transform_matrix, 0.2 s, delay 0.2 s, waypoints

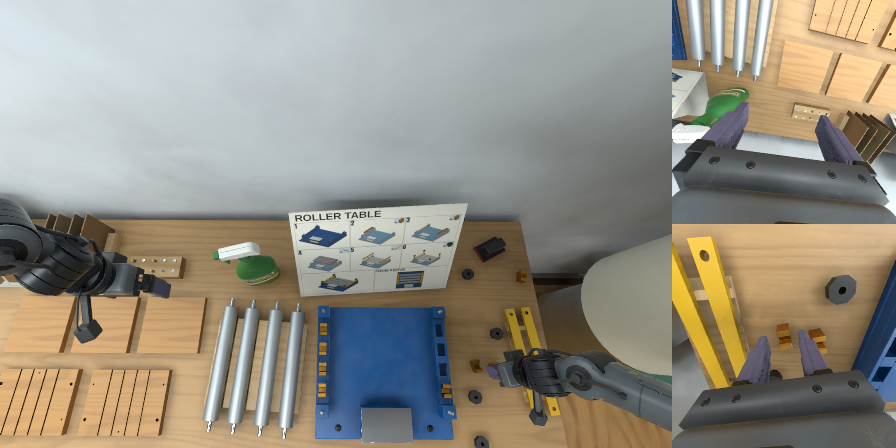R 176 -423 41, 0 0 -100, -21 98 0, 40. L 329 390 312, 0 0 -100, 0 100 0, 94. Base. Head 0 69. Camera 216 0 964, 36 0 -93, 0 -100 0
right matrix: -0.978 -0.208 0.000 0.176 -0.208 0.978 0.002 -0.423 0.000 0.002 -1.000 0.041; gripper: 0.040
left matrix: -1.000 -0.004 -0.003 0.329 -0.004 1.000 0.003 0.390 0.003 0.003 -1.000 0.312; gripper: 0.094
base: 0.000 0.000 0.000
head: 0.001 1.198

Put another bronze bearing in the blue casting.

right matrix: -0.978 -0.208 0.000 0.176 -0.208 0.978 0.002 -0.423 0.000 0.002 -1.000 0.029; gripper: 0.008
left matrix: -1.000 -0.007 0.006 0.329 -0.007 1.000 0.002 0.390 -0.006 0.002 -1.000 0.312
